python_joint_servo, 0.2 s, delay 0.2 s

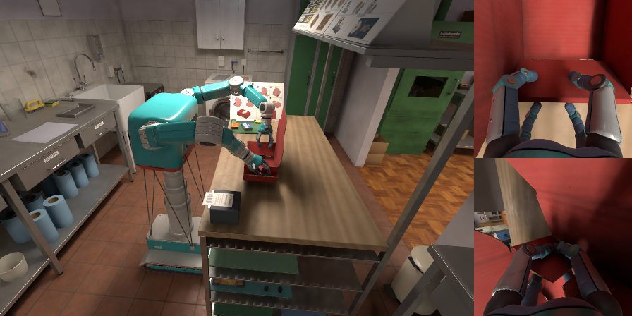R joints 107 51 -116 116 36 -55 -26, 559 -169 35, 75 6 -66, -54 62 -56, 2, tips 0 -7 122, 6 0 123, 0 8 123, -6 0 122. L joints 102 41 -95 78 -60 62 -85, 540 79 61, 1 -31 -95, -70 -68 22, 63, tips 0 39 123, 39 0 123, 0 -37 123, -38 0 123. Torso joints 373. Base. Camera 479 -1111 688, -7 85 -52, 100 10 3
right.servo_j([1.873, 0.889, -2.026, 2.019, 0.624, -0.953, -0.455])
right.gripper.move(0.002)
right.move_thumb(0.000, -0.007, 0.122)
right.move_index(0.006, 0.000, 0.123)
right.move_middle(0.000, 0.008, 0.123)
right.move_ring(-0.006, 0.000, 0.122)
left.servo_j([1.780, 0.718, -1.665, 1.357, -1.039, 1.079, -1.492])
left.gripper.move(0.063)
left.move_thumb(0.000, 0.039, 0.123)
left.move_index(0.039, 0.000, 0.123)
left.move_middle(0.000, -0.037, 0.123)
left.move_ring(-0.038, 0.000, 0.123)
torso.move(0.373)
base.move(0.000, 0.000, 0.000)

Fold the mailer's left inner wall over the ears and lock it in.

right.servo_j([1.844, 0.879, -2.028, 2.020, 0.568, -0.971, -0.424])
right.gripper.move(0.000)
right.move_thumb(0.000, 0.015, 0.104)
right.move_index(-0.028, 0.001, 0.092)
right.move_middle(0.000, -0.026, 0.092)
right.move_ring(0.026, 0.000, 0.093)
left.servo_j([1.834, 0.624, -1.732, 1.269, -1.066, 1.173, -1.458])
left.gripper.move(0.060)
left.move_thumb(0.000, 0.036, 0.122)
left.move_index(0.036, 0.000, 0.123)
